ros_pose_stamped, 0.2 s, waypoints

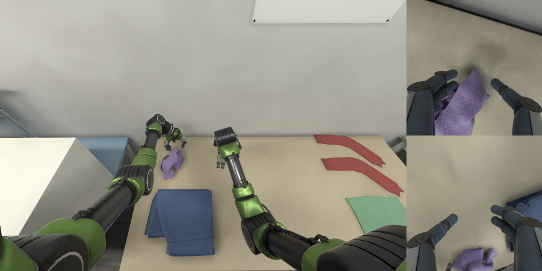R 547 -92 903, -17 3 -99, -97 17 17, 59, tips 0 -39 146, 12 38 146, -12 38 147. L 685 166 822, 0 0 -100, 16 -99 0, 59, tips 0 39 146, 12 -38 147, -12 -38 147. Base. Head 0 52. Camera 111 1 1663, 62 0 -79, 0 -100 0
right_pose: {position: {x: 0.5474, y: -0.0924, z: 0.9027}, orientation: {x: 0.641, y: -0.763, z: -0.065, w: 0.056}}
right_gripper: {position: 0.0594}
right_thumb: {thumb_x: 0.0000, thumb_y: -0.0388, thumb_z: 0.1456}
right_index: {index_x: 0.0115, index_y: 0.0377, index_z: 0.1463}
right_middle: {middle_x: -0.0115, middle_y: 0.0378, middle_z: 0.1465}
left_pose: {position: {x: 0.6854, y: 0.1663, z: 0.8225}, orientation: {x: -0.997, y: -0.082, z: 0.000, w: 0.000}}
left_gripper: {position: 0.0595}
left_thumb: {thumb_x: 0.0000, thumb_y: 0.0389, thumb_z: 0.1456}
left_index: {index_x: 0.0115, index_y: -0.0377, index_z: 0.1468}
left_middle: {middle_x: -0.0115, middle_y: -0.0377, middle_z: 0.1466}
base: {forward: 0.0000, left: 0.0000, turn_left: 0.000}
head: {pan: 0.001, tilt: 0.900}

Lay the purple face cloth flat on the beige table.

right_pose: {position: {x: 0.5473, y: -0.0923, z: 0.9026}, orientation: {x: 0.641, y: -0.763, z: -0.066, w: 0.057}}
right_gripper: {position: 0.0596}
right_thumb: {thumb_x: 0.0000, thumb_y: -0.0391, thumb_z: 0.1457}
right_index: {index_x: 0.0115, index_y: 0.0380, index_z: 0.1463}
right_middle: {middle_x: -0.0115, middle_y: 0.0377, middle_z: 0.1466}
left_pose: {position: {x: 0.6847, y: 0.1641, z: 0.8032}, orientation: {x: -0.997, y: -0.076, z: 0.002, w: 0.001}}
left_gripper: {position: 0.0599}
left_thumb: {thumb_x: 0.0000, thumb_y: 0.0391, thumb_z: 0.1456}
left_index: {index_x: 0.0115, index_y: -0.0380, index_z: 0.1469}
left_middle: {middle_x: -0.0115, middle_y: -0.0380, middle_z: 0.1466}
base: {forward: 0.0001, left: 0.0000, turn_left: 0.000}
head: {pan: 0.004, tilt: 0.901}
